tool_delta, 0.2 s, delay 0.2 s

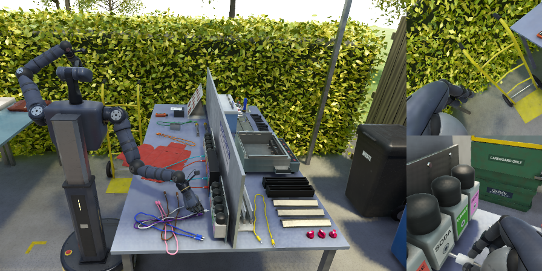R 35 1008 1099, 54 83 10, 17 1 -99, 1, tips 16 36 124, 16 58 125, 7 45 62, -10 43 55, -22 42 50. L -887 492 1928, 0 100 0, 6 0 -100, 96, tips 15 12 123, 21 -106 124, 4 -106 125, -13 -107 122, -28 -104 102. Base. Camera 1081, 2 45 89, 100 -4 0

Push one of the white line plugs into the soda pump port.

R503502500495497506499t501514495i502485494m500500500r500499500l500500500 L500500500 B500500500
